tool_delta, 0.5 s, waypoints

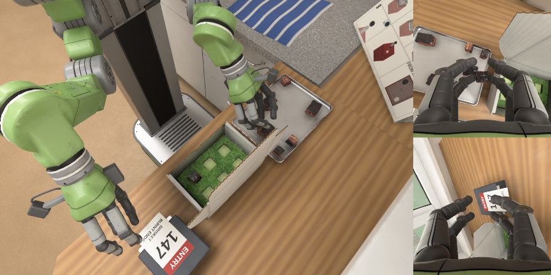R -168 464 22, 29 79 -54, -38 61 69, 32, tips 18 -24 146, 18 24 147, -18 24 147, -18 -24 147. L 125 543 297, 49 77 -41, -51 -13 -85, 18, tips 18 17 147, 18 -17 147, -18 -19 147, -18 19 147. Base. Camera 652, -4 91 42, 100 4 0

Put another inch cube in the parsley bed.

R500500500500500500501t500500501i500500500m500500500r500500500 L467626482479497508501t500500500i500500500m500505498r500494498 B500500500
